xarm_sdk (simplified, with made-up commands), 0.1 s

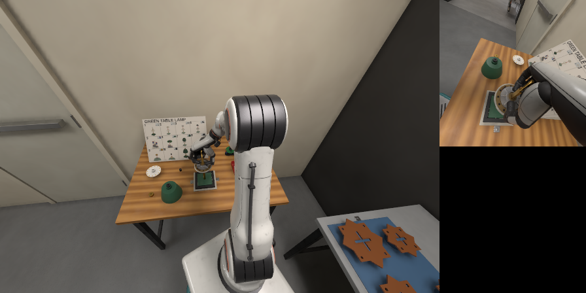R 529 -65 157, -18 4 -98, 66 75 -9, 15, tips 24 40 155, 25 91 156, 9 61 97, -14 57 87, -30 57 78. Camera 13 115 797, 64 -36 -68, -49 -87 0
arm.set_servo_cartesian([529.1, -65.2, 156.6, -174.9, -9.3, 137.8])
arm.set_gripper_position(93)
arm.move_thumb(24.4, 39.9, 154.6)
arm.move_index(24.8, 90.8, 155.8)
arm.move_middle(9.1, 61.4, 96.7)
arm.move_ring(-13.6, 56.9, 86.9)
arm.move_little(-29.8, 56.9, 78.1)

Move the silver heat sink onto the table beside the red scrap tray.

arm.set_servo_cartesian([529.0, -64.7, 157.4, -174.9, -9.5, 137.9])
arm.set_gripper_position(2)
arm.move_thumb(25.3, 48.5, 152.0)
arm.move_index(25.4, 85.2, 154.0)
arm.move_middle(9.1, 61.6, 94.0)
arm.move_ring(-13.7, 58.0, 84.1)
arm.move_little(-29.7, 57.8, 76.1)
